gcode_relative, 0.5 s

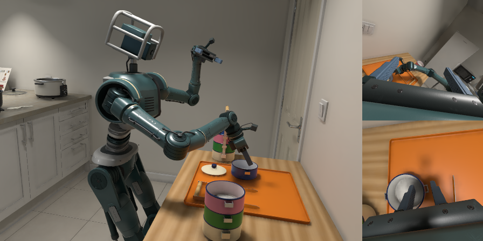R 587 -62 102, 50 9 -86, 17 -99 0, 37. L 362 207 532, 45 -89 -13, -81 -46 37, 110. Base. Camera 508 -1226 544, -19 95 -24, 98 20 5

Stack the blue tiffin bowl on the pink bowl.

T1 G91 G1 X0.8 Y-1.8 Z-45.2
